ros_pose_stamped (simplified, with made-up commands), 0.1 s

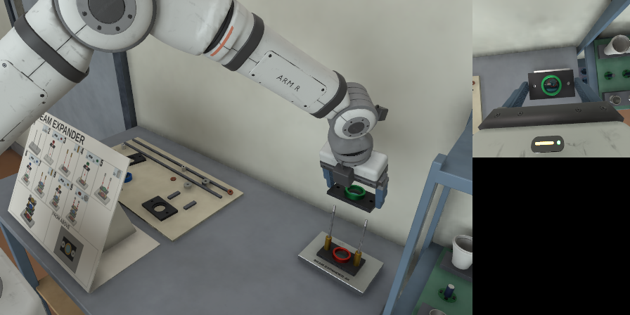R 692 -352 208, 42 -1 -91, -1 -100 0, 94. Base. Camera 93 -557 629, 65 57 -51, 66 -75 0
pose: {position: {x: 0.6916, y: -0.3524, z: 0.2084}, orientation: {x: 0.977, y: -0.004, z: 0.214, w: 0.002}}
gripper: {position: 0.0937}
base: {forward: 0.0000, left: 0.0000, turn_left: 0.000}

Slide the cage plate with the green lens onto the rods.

pose: {position: {x: 0.6910, y: -0.3518, z: 0.1992}, orientation: {x: 0.977, y: -0.004, z: 0.214, w: 0.002}}
gripper: {position: 0.0838}
